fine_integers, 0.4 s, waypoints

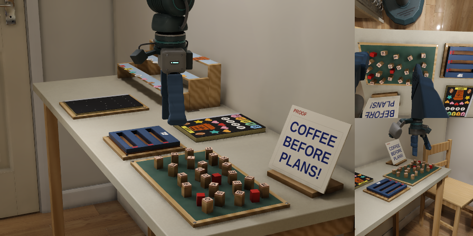R 581 -40 136, -1 0 -100, 56 83 0, 90. Camera -233 -922 502, 66 69 -30, 73 -69 0
58086,-4001,13625,-9266,-29951,23,9000

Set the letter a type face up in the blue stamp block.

57665,-8445,10827,-11954,-28984,-121,5000
